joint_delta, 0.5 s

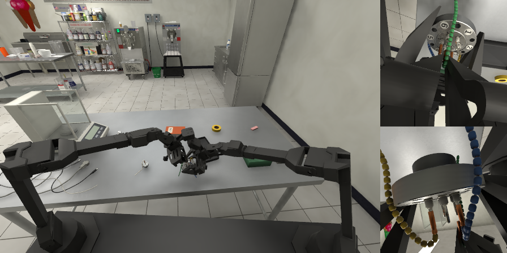R joints 51 26 88 62 35 -82, 351 52 98, 1 81 -58, -100 2 1, 64. L joints 52 11 91 16 47 -31, 341 39 147, 15 -53 -84, 97 25 2, 3. Camera -119 4 663, 81 3 -58, 4 -100 0

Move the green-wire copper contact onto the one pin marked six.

R500500500500500500494 L500500504500494497497
